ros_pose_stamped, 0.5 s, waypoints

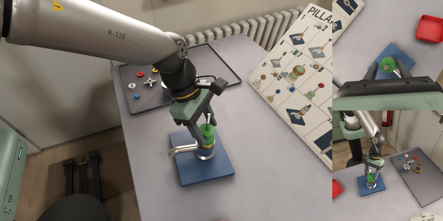R 674 -57 122, 28 -34 -90, -77 -64 0, 55. Base. Camera 527 -292 530, 13 63 -76, 95 -31 -9
pose: {position: {x: 0.6741, y: -0.0565, z: 0.1218}, orientation: {x: 0.881, y: -0.415, z: 0.204, w: 0.096}}
gripper: {position: 0.0552}
base: {forward: 0.0000, left: 0.0000, turn_left: 0.000}

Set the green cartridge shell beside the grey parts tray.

pose: {position: {x: 0.6742, y: -0.0565, z: 0.1317}, orientation: {x: 0.882, y: -0.415, z: 0.204, w: 0.096}}
gripper: {position: 0.0285}
base: {forward: 0.0000, left: 0.0001, turn_left: 0.000}
